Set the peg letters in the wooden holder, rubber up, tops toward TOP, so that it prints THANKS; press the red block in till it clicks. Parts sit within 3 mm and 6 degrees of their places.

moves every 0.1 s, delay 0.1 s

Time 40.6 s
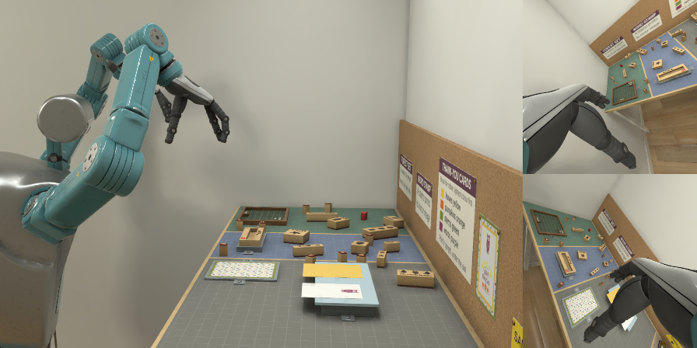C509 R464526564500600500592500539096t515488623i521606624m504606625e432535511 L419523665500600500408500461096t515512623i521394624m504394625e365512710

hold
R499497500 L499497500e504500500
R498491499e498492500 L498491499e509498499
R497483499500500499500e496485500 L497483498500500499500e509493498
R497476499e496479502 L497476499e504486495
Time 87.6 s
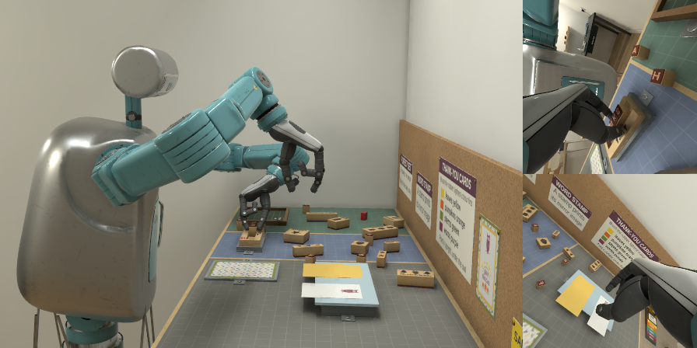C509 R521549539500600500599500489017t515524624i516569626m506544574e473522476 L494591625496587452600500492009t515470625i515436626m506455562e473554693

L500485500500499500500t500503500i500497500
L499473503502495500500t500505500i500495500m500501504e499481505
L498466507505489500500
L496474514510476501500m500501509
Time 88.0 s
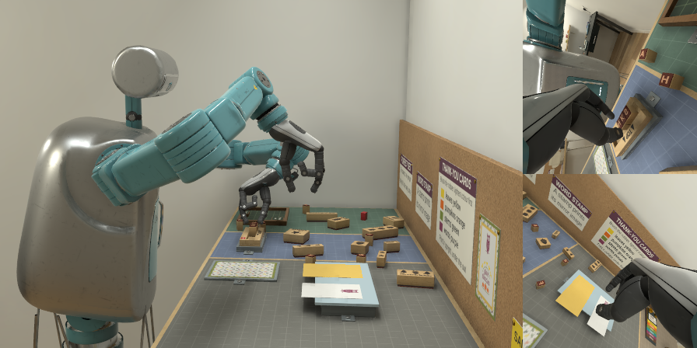C509 R521549539500600500599500489017t515524624i516569626m506544574e473521476 L494583626499589454600500497015t515474625i515432626m506456564e473548696

L494488521514464503500m500501507
L494496525516459506500m500502504e473487532
L494498525515458508500m500500502e473486528
L495499524514457510500m500500502e473488525
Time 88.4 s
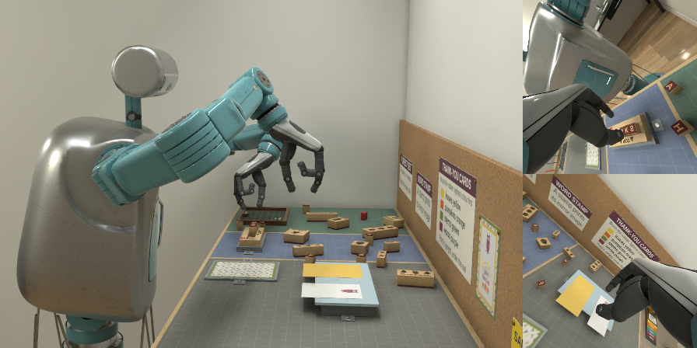C509 R521549540500600500599500489017t515524624i516569626m506544574e473521476 L493578635512596473591500540016t515475625i515430626m506457571e465543705

L496500524513457512500
L497500525510458514500m500499502
R500500500 L498500526508458516500
L498500527505458517500
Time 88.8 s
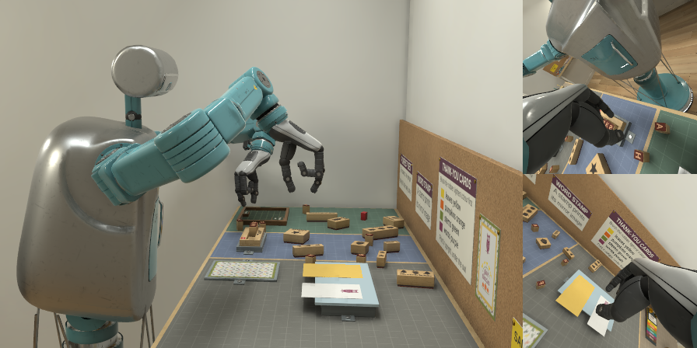C509 R521549539500600500599500489017t515524624i516569626m506544574e473521476 L490578648501600499542500591017t515475625i515430626m506457574e451540717

L498502527503459517500e470499517
L498513524501464515500e472501514
L499522519500472512500
L499523511499484507500
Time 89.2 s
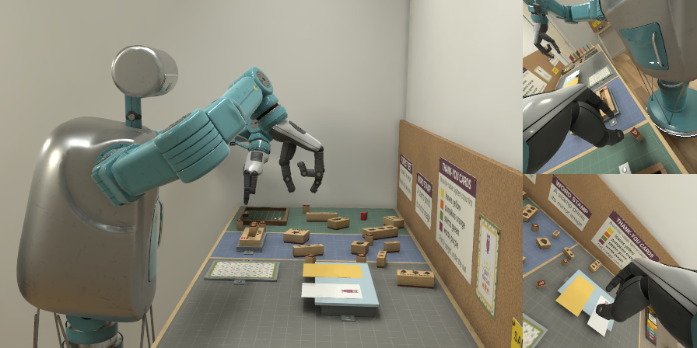C509 R521549539500600500599500489017t515524624i516569626m506544574e473521476 L489580657480598498492500600017t515475625i515430626m506457574e441540722

L500518504500494502500
L500509501
hold
L500500500
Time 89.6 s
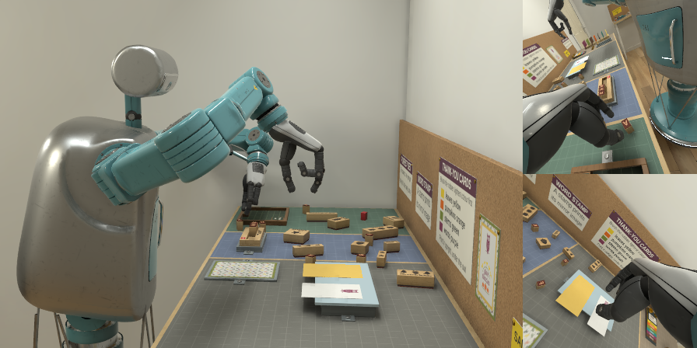C509 R521549539500600500599500489017t515524624i516569626m506544574e473521476 L488588660475597494477500597017t515475625i515430626m506457574e437543724

hold
hold
L496503498
L492506496499500500500
L491512496
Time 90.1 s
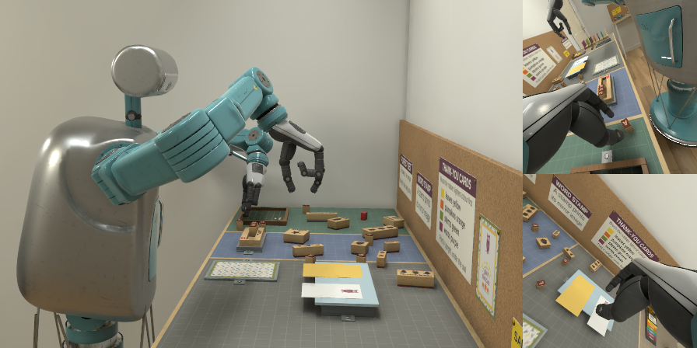C509 R521549539500600500599500489017t515524624i516569626m506544574e473521476 L488588660475597494477500597017t515475625i515430626m506457574e437543724

L492517497t500496500i500505500
L495516498t500494500i500507500
L498512499t500494500i500508500
L500507500t500495500i500508500
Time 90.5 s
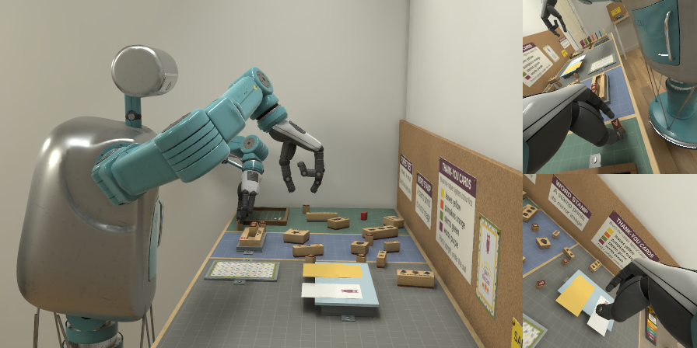C509 R521549539500600500599500489017t515524624i516569626m506544574e473521476 L485594658475597494477501597012t515473625i515434626m506457574e435545725

Lt500495500i501508500
Lt501496499i501505498
Lt501492497i502508496m500500497
Lt501491497i501508496
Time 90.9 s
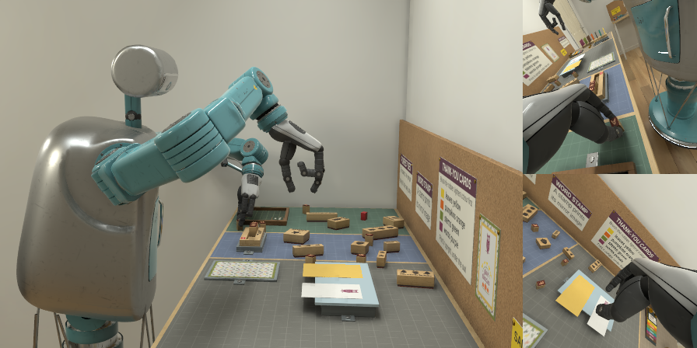C509 R521549539500600500599500489017t515524624i516569626m506544574e473521476 L485596658475597494477501597008t515470625i516439626m506456574e435546725

Lt501489497i501510497m500500497
Lt501490498m500500497
Lm500500497
L500499500
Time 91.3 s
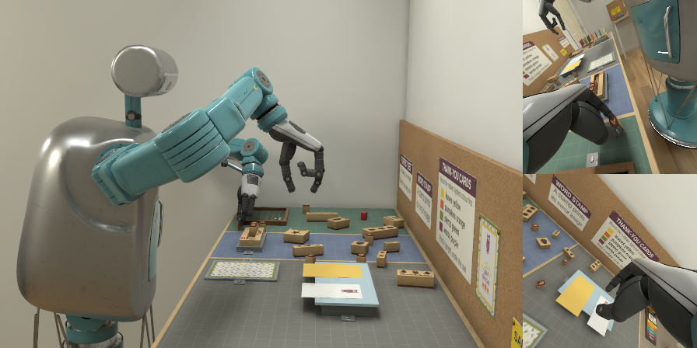C509 R521549539500600500599500489017t515524624i516569626m506544574e473521476 L485596658475597494477501597007t515469624i515439626m507456571e435546725

L500493500m500500497
L500485500
L500473500501500500500
L501464498501503500500m500500497e506486498
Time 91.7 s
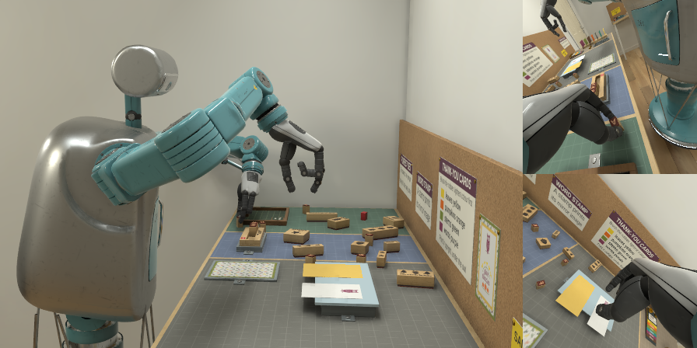C509 R521549539500600500599500489017t515524624i516569626m506544574e473521476 L484591658475597494477500597007t515469625i515439626m507456567e435544725

L503465487500515500500e526485489
L505473476500529500500e545489479
L507486469500540500500t500490497m500499498e557492468
L507495466500545500500
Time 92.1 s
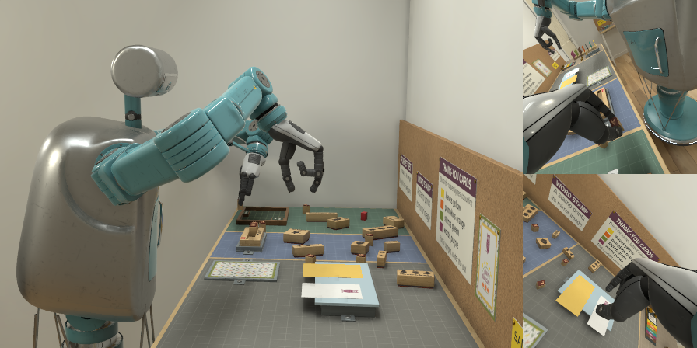C509 R521549539500600500599500489017t515524624i516569626m506544574e473521476 L486578652475597502507500600007t515469625i515439626m507456564e451539716

L507499464500546501500
L506501463500546501500
L506501464500546500500e545498440
L506500464500546499500e537493438
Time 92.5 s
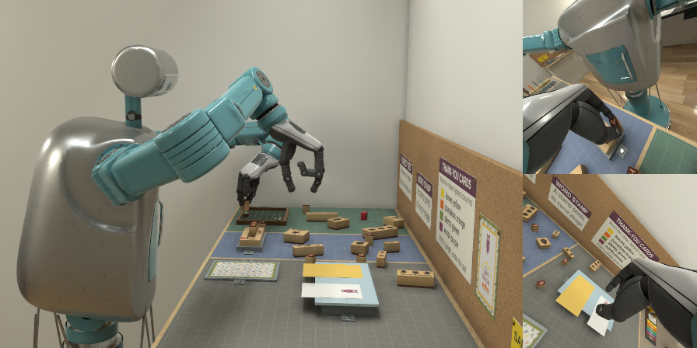C509 R521549540500600500599500489017t515524624i516569626m506544574e473521476 L489578639479597516562500578007t515469624i515439626m507455563e470539700

L505500464500546499500e528482437
L505502465500545500500e519472436
L505511470500539500500e512479443
L503520476500531499500e506488456
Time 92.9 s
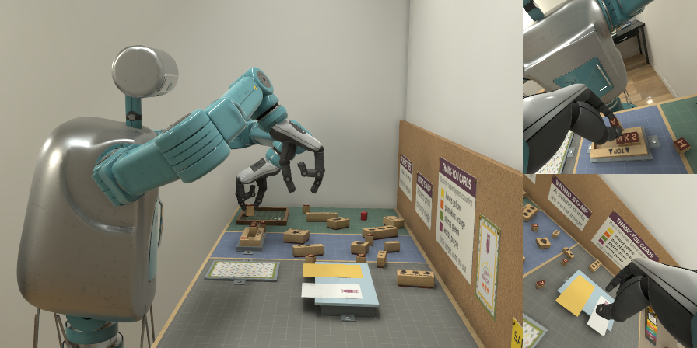C509 R521549539500600500599500489017t515524624i516569626m506544574e473521476 L492578624494597525598501521007t515469624i515439626m507455563e482532672

L502522487500519499500e503498475
L501517496e502503490
L500510500499501500500
hold
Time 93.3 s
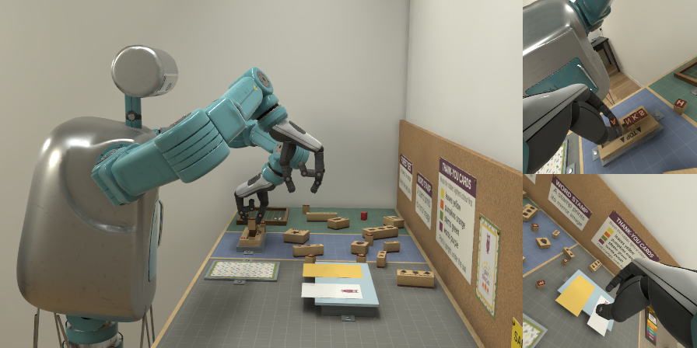C509 R521549539500600500599500489017t515524624i516569626m506544574e473521476 L493587618502597526600500491007t515469624i515439626m507455563e484530660

hold
hold
hold
L500501502500498499500
L500503504500497499500
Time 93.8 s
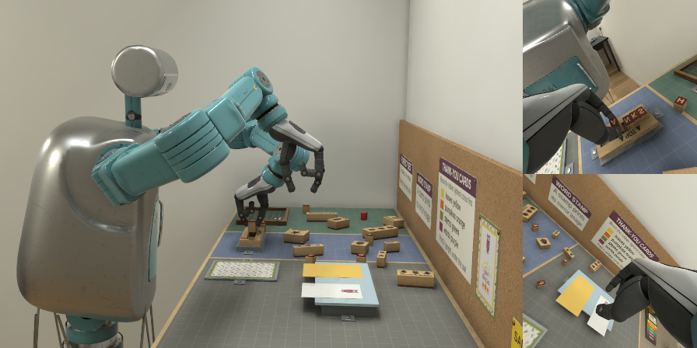C509 R521549539500600500599500489017t515524624i516569626m506544574e473521476 L493587618502597525600500491007t515469624i515439626m507455563e484530661

L500504504500498499500
L500504501
L500504500
L500505500
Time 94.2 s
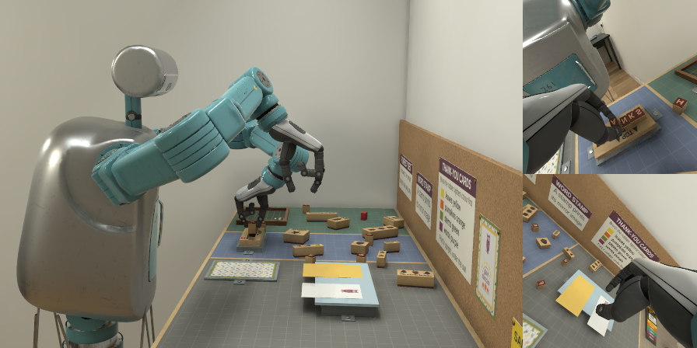C509 R521549539500600500599500489017t515524624i516569626m506544574e473521476 L493588619503597525600499494007t515469624i515439626m507455563e484531662

L500506500
L500506500
L500504501
L500502503
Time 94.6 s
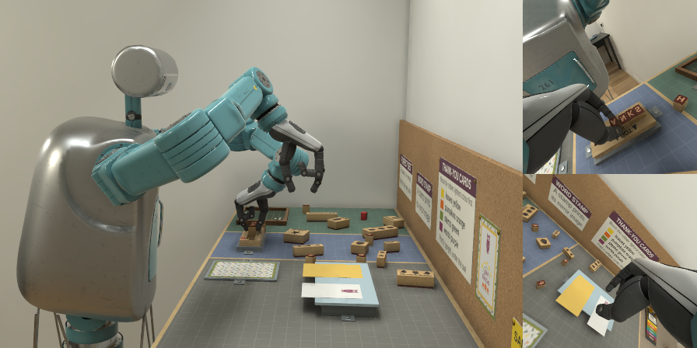C509 R521549539500600500599500489017t515524624i516569626m506544574e473521476 L493591619503597525600499494007t515469624i515439626m507455563e484533662

L500501503t502490498i501509498
L500501501
L501501500
hold
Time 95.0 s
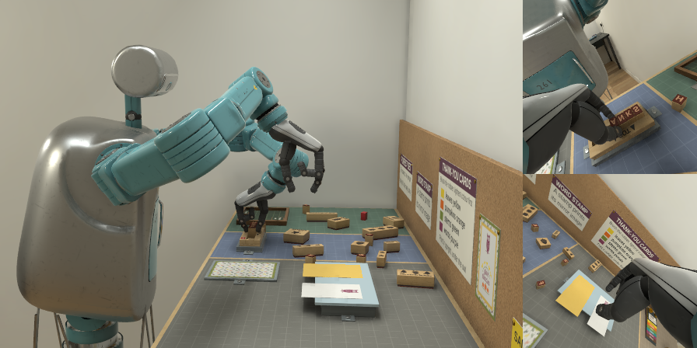C509 R521549539500600500599500489017t515524624i516569626m506544574e473521476 L493591620503597525600499493007t515469625i515439626m507455563e484533662

hold
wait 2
L500500500500500501500t501495499i501505499
Lt500501500i500501500
L500500500500500501500i500499500
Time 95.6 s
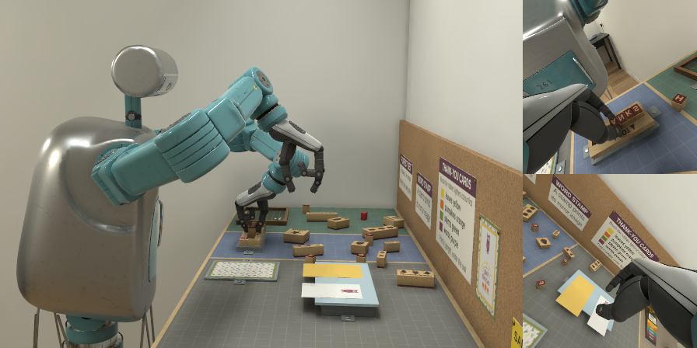C509 R521549539500600500599500489017t515524624i516569626m506544574e473521476 L493591620502597525600499493007t515469625i515438626m507455563e485533662

Lt500502500i500498500
L500495500t500502500
L500487500t500503500i499497500
L501475502500497500500t500507500i499492499m500502503e497485504
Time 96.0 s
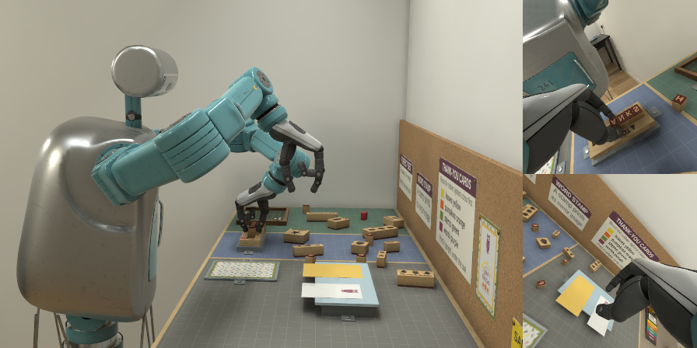C509 R521549539500600500599500489017t515524624i516569626m506544574e473521476 L493590620502597525600500493011t515471625i515436627m507455563e484532662

L502467505499492500500t501504500i500494499m500502505e495481510
L505474514497478499500m500501508e492487528
L507487523495465499500i501500500e489495544
L509495528494459499500i500501500m499499506e484500553
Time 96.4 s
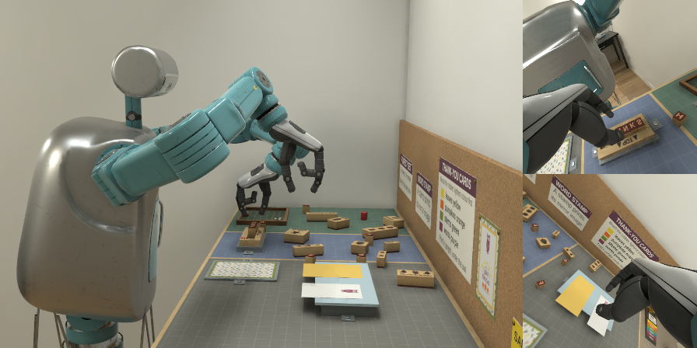C509 R521549539500600500599500489017t515524624i516569626m506544574e473521476 L494579622499597523600499509018t515476625i515430626m507457568e483527668

L509499528494457498500m499500502e479502555
L508500528495457497500m500500502e473501555
L507500528496458496500m500500502e467500553
L507500527496458495500e463501550
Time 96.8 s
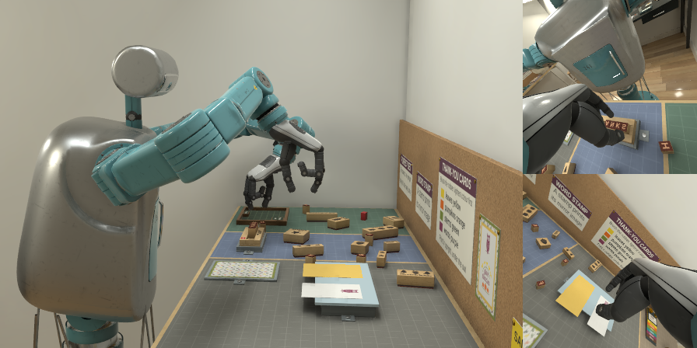C509 R521549539500600500599500489017t515524624i516569626m506544574e473522476 L498578635490599510569500572017t515476625i515430626m506457573e470527697

L506499527497458495500e458498546
L506500528498458495500e456499541
L507502526498459494500e456501535
L506511522499464495500e462503527
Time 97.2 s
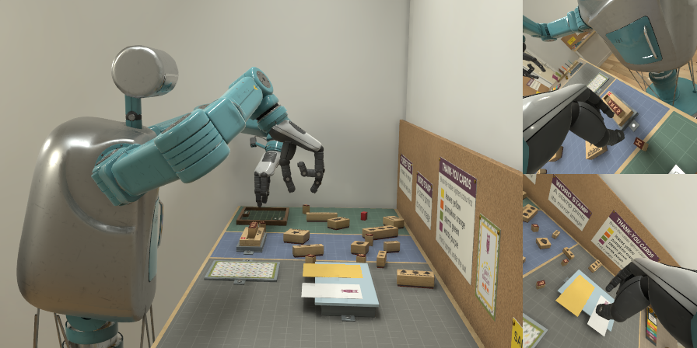C509 R521549539500600500599500489017t515524624i516569626m506544574e473521476 L501578647495600501513500599017t515476625i515430626m506457574e452527714

L504519517500472496500
L502520509500485498500
L501515503500495499500
L500508500
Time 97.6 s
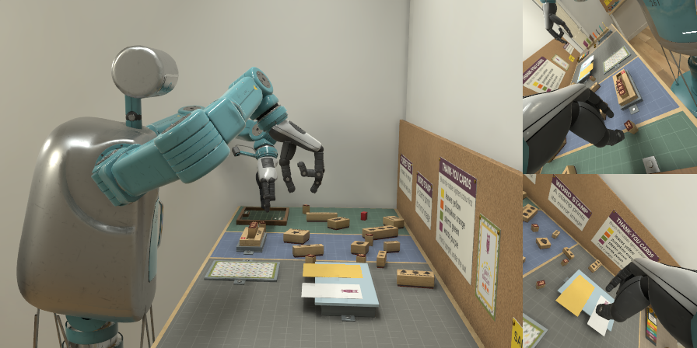C509 R521549539500600500599500489017t515524624i516569626m506544574e473522476 L503585653500600499480500598018t515476625i515430626m506457574e444529719

L500503500
hold
hold
hold
L498504499
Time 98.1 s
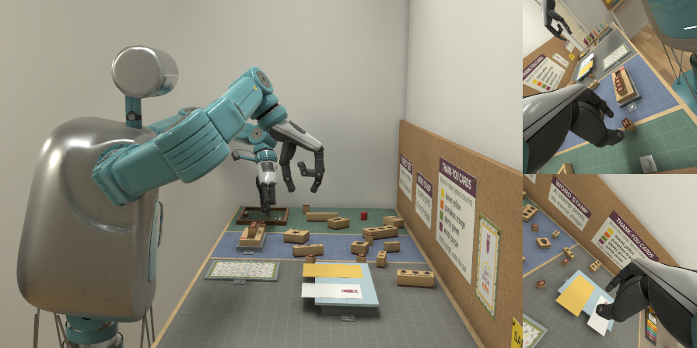C509 R521549539500600500599500489017t515524624i516569626m506544574e473522476 L503587653500600500479500598018t515476625i515430626m506457574e444530719

L495509497501500500500
L495514497
L496518498t500495500i500504500
L497517499t500493500i500506500
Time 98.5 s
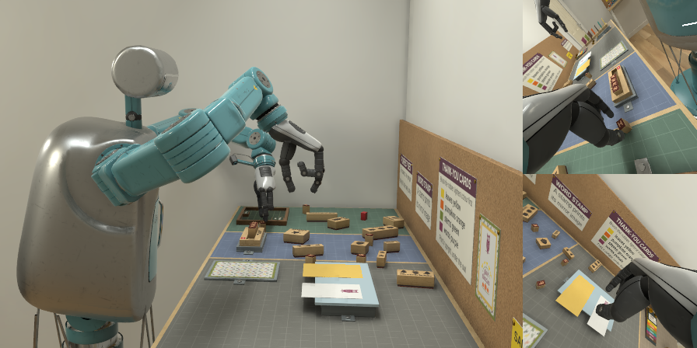C509 R521549539500600500599500489017t515524624i516569626m506544574e473522476 L501591652500600501479499598017t515476625i515430626m506457574e444531719

L499512500i500506500
L500506500t500494500i501507500
Lt500494500i501507500
Lt500498499i500503499
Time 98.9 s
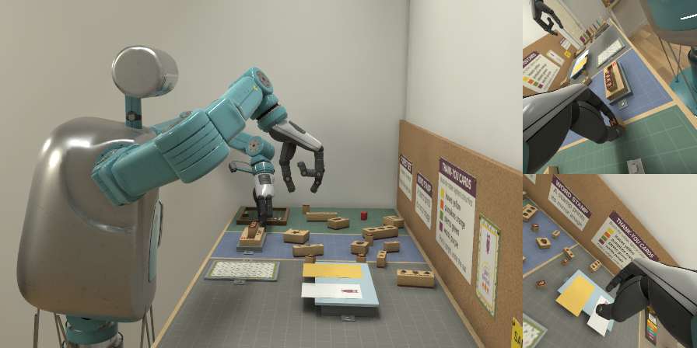C509 R521549539500600500599500489017t515524624i516569626m506544574e473522476 L501596652500600501479499598008t515469625i516437626m506457575e445533720

Lt500494498i500506498m500500498
Lt501491497i501509497m500500497
hold
Lt501490497m500500497
Lm500500497
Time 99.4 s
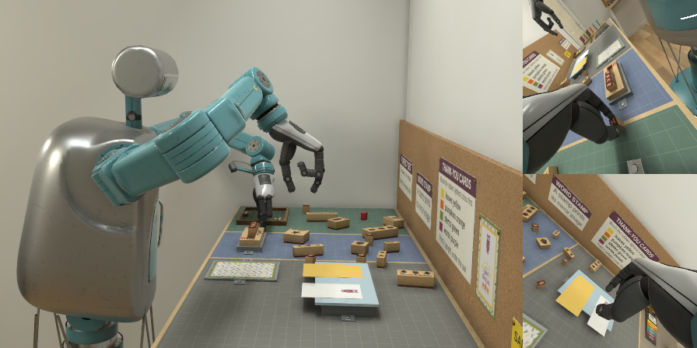C509 R521549539500600500599500489017t515524624i516569626m506544574e473522476 L500596652500600501479499598006t515469625i515438626m506456572e445533720

L500499500i501509497m500500497
L500494500
L500486500m500500497e499492499
L500473500e496488500
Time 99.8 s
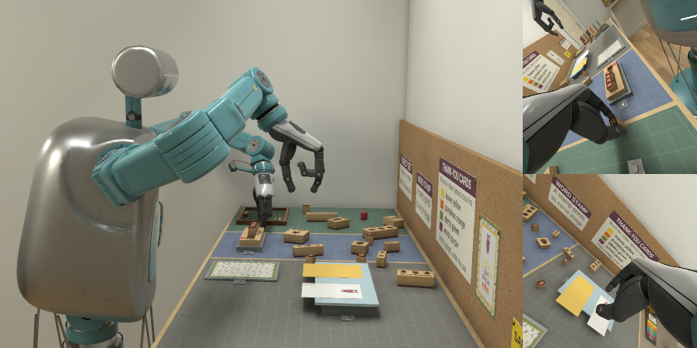C509 R521549539500600500599500489017t515524624i516569626m506544574e473522476 L500594652500600501479499598006t515468624i515438626m506456569e444532720

L500464498499503500500e497487499
L498466489499515500500t500491498m500500497e510488492
L496474479500529500500e526491483
L495486473501539500500e536496476
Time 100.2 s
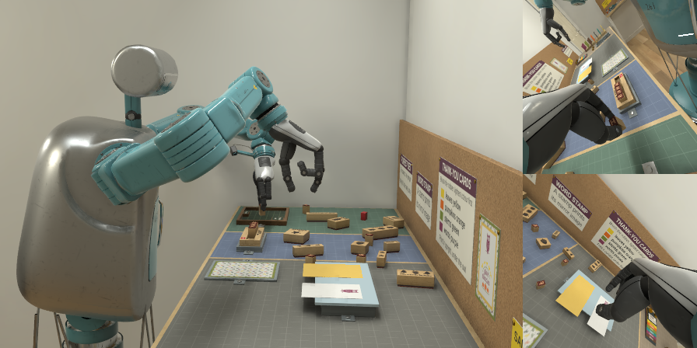C509 R521549540500600500599500489017t515524624i516569626m506544574e473521476 L500581650500600500489500599006t515468624i515438626m506456566e445527718

L495496470500544500500m500499498e543500468
L494500468500546501500e544501462
L494501468500546500500e542501457
L494501468500545500500e538502454
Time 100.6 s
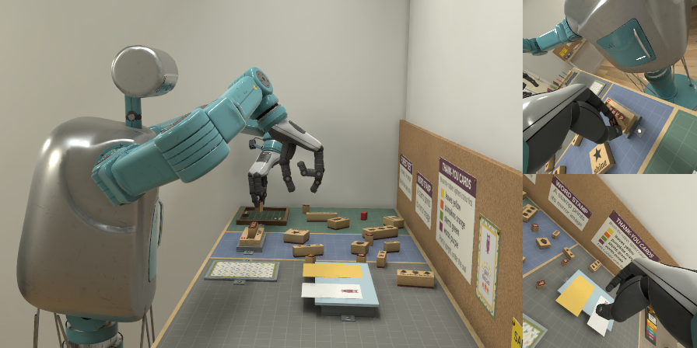C509 R521549540500600500599500489017t515524624i516569626m506544574e473522476 L498578637500600500549500587007t515468625i515438625m506455563e462527705

L493500469500545500500e534502451
L494500469500545500500e530503448
L495502470500544500500e524502448
L494510473500539500500e518504453
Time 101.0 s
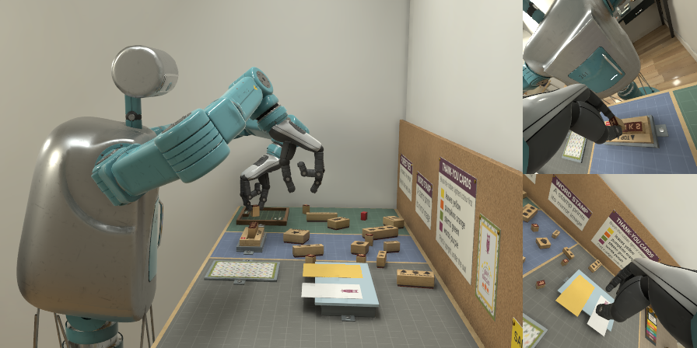C509 R521549540500600500599500489017t515524624i516569626m506544574e473521476 L495578624500600500593500537007t515468625i515438625m506455563e477527685

L495519478500532499500
L498521488500518499500
L500517496500506500500
L500509500500501500500
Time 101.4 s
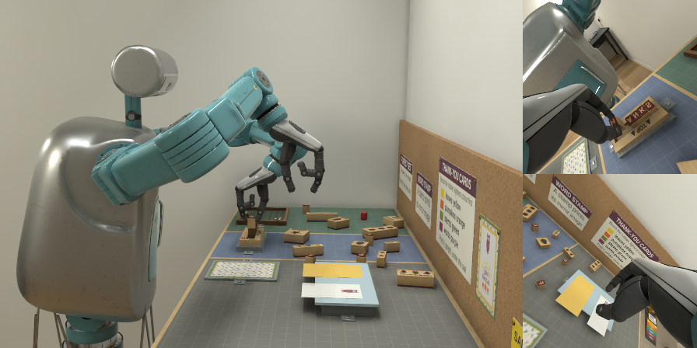C509 R521549539500600500599500489017t515524624i516569626m506544574e473521476 L493585615500600500600500491007t515468625i515438625m506455563e483532668

hold
hold
L500500500
hold
hold
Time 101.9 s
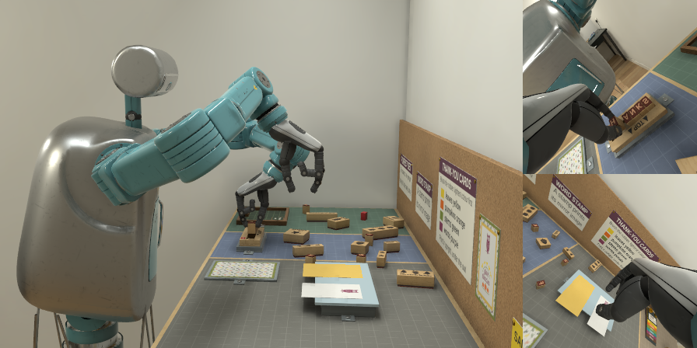C509 R521549539500600500599500489017t515524624i516569626m506544574e473521476 L493587615500600500600500491007t515468625i515438625m506455563e483532668

L499501502500499499500
L499503503500498499500
L499504502
L500504501
L500504500t502491498
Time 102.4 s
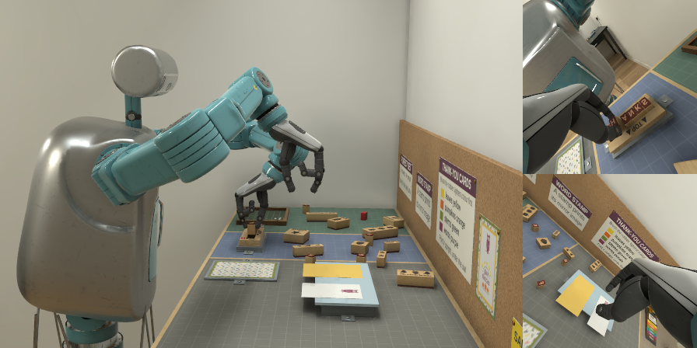C509 R521549540500600500599500489017t515524624i516569626m506544574e473521476 L493588615501600500600499492007t515468625i515438625m506455563e483533670

L500505500
L500506500
L500506500
L500504502
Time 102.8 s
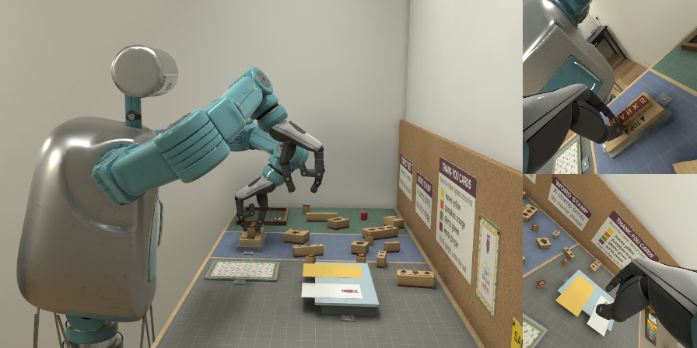C509 R521549539500600500599500489017t515524624i516569626m506544574e473521476 L493590615501600500600499492007t516468625i515438625m506455563e483534670

L500502503
L500501502
L500502501
hold
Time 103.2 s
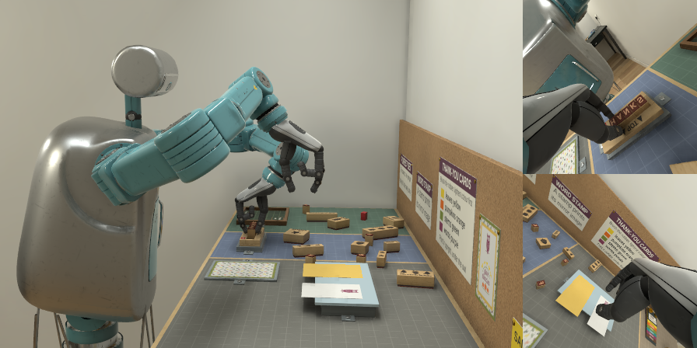C509 R521549539500600500599500489017t515524624i516569626m506544574e473521476 L493591616501600500600499492007t516468625i515438625m506455563e483535670

hold
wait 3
Lt501495499i501504499
L500500500500500501500t501500500i500501500
Lt500501500i500499500
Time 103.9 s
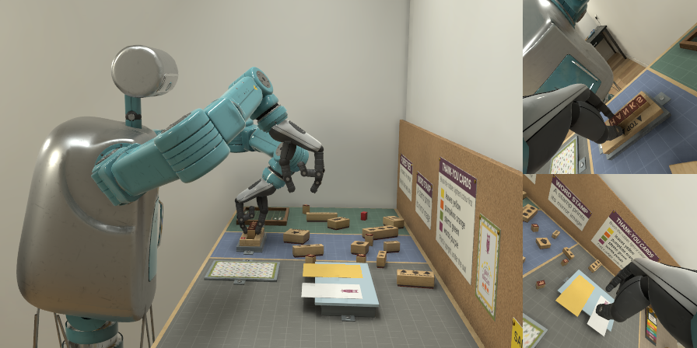C509 R521549539500600500599500489017t515524624i516569626m506544574e473521476 L493591616501600500600499492007t515469625i515438626m506455563e483535671

L500500500t500502500i500498500
L500494500t500502500i500498500e499493500
L500486500t500503500i500497500
L501473502500499500500t500506500i500495500m500502503
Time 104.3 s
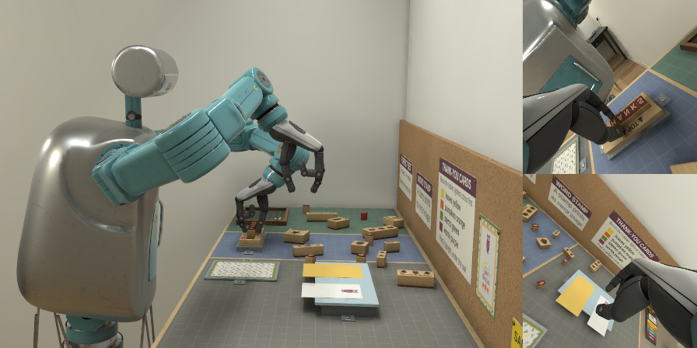C509 R521549540500600500599500489017t515524624i516569626m506544574e473521476 L493589616500600500600500492011t515471625i515436626m506455563e483534670

L504465508499495500500m500501503
L511471525496483500500t500503500m500501507e488486531
L518482544493471500500m500501507e480494552
L523492556491464498500m500500503e472504563
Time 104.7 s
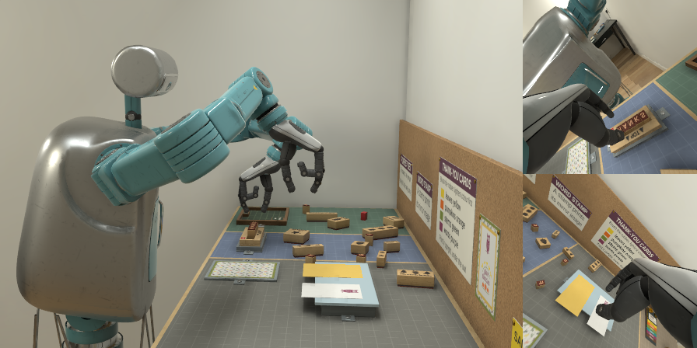C509 R521549539500600500599500489017t515524624i516569626m506544574e473521476 L496577623501600496600500510017t515476625i515431626m506457568e481528676

L524498558491462497500m500500502e467507560
L524500558492462496500m500500502e462507554
L524500558493461495500m500500502e459508548
L523501559494461493500m500500502e458508542
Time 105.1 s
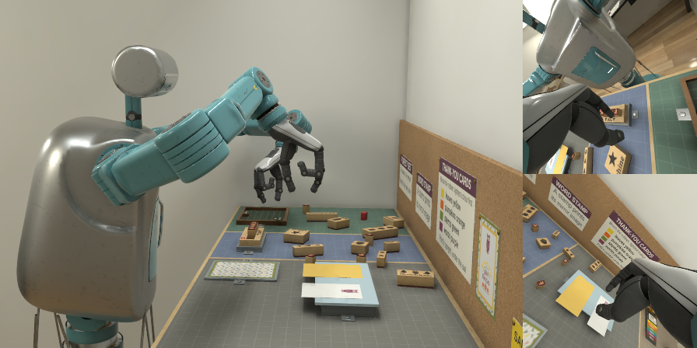C509 R521549539500600500599500489017t515524624i516569626m506544574e473521476 L507576648511598486579500562017t515476625i515431626m507457572e467530701

L523501558494461492500m500499502e458507536
L523500557495461491500e459506530
L524500557497461491500e461506524
L524500556499461491500e464506519
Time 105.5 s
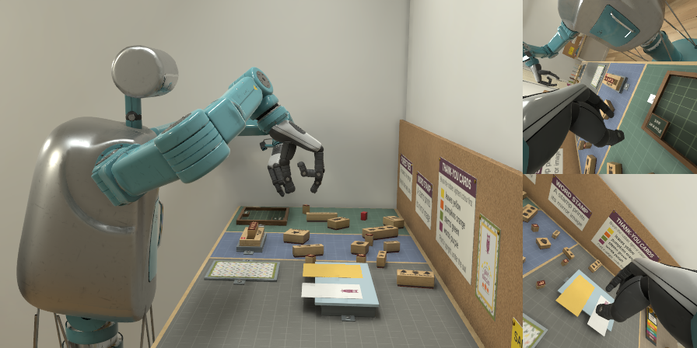C509 R521549539500600500599500489017t515524624i516569626m506544574e473522476 L518576673530595490531500595018t515476625i515431626m507456574e449534717

L524501555500461491500e470504514
L524502554501461490500e474501511
L523504552502463490500
L519514542503470492500
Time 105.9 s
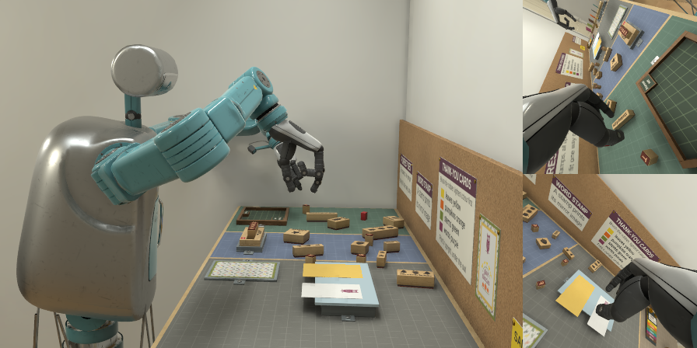C509 R521549540500600500599500489017t515524624i516569626m506544574e473521475 L529577698542590512473500596018t515476625i515431626m507456574e436535724

L514524529503479495500
L508524514502489498500
L503518504
L500510499
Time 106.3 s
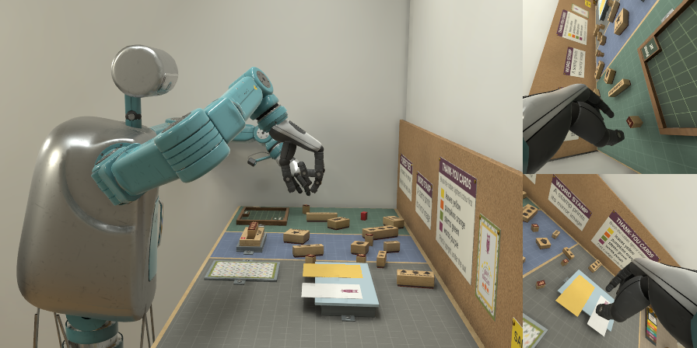C509 R521549539500600500599500489017t515524624i516569626m506544574e473521476 L534585709543587526449500586018t515476625i515431626m507456574e432538725

hold
hold
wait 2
L502504500
L504510500500500499500
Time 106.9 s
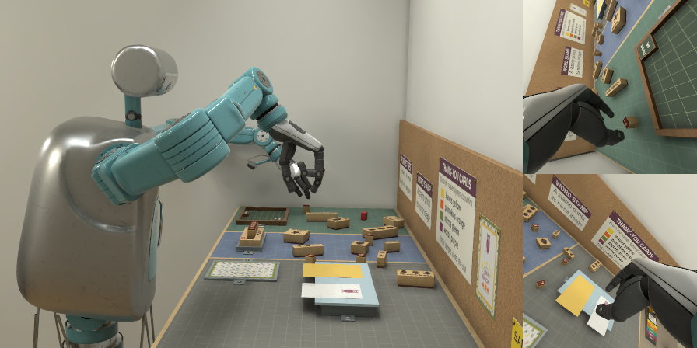C509 R521549539500600500599500489017t515524624i516569626m506544574e473521476 L533587709543587526449500586018t515476625i515431626m507456574e432538725

L505516499
L504518499t500495500i500504500
L502517500t500492500i500506500
L501513500i500506500
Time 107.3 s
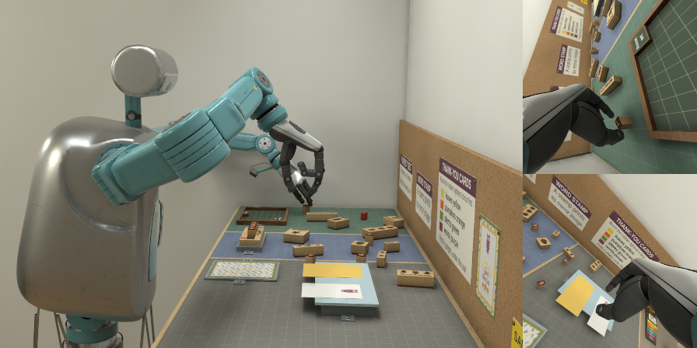C509 R521549539500600500599500489017t515524624i516569626m506544574e473521476 L535593709543586526449500586015t515474625i515432626m507456574e434540725

L500507500t500493499i500506499
Lt500493499i500506499
Lt500496499i500504499
Lt501493498i501507498m500500498
Lt501491497i501509497m500500497
Lm500500497
Lm500500497
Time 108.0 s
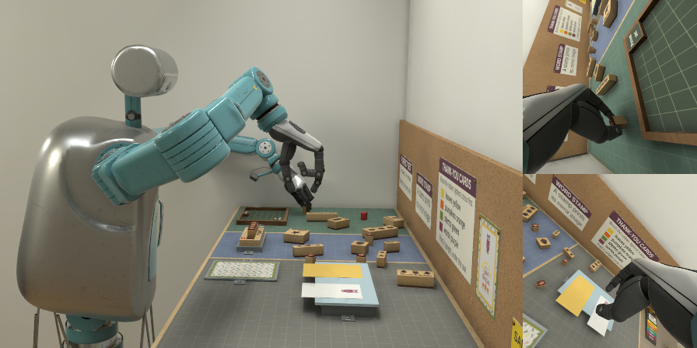C509 R521549539500600500599500489017t515524624i516569626m506544574e473521476 L535596709543586526449500586006t515468624i515438625m507456571e435542725

Lm500500497
L500499500
L500493500m500500497
L500486500
L500474500m500500497e499488500
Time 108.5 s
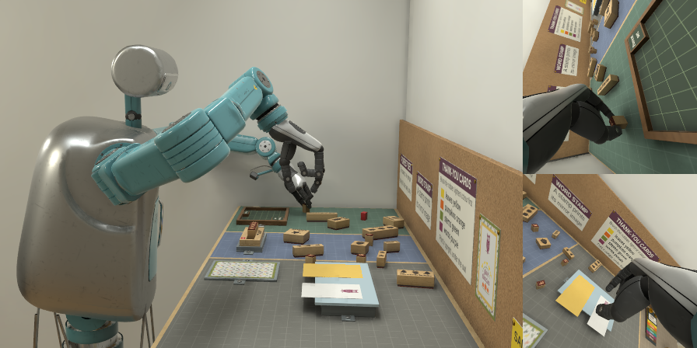C509 R521549539500600500599500489017t515524624i516569626m506544574e473521476 L535593709543586526449500586006t515468624i515438625m507456568e434541725

L499464498500501500500
L495462488500508500500m500500497
L489467477500516500500
L482480463500525500500
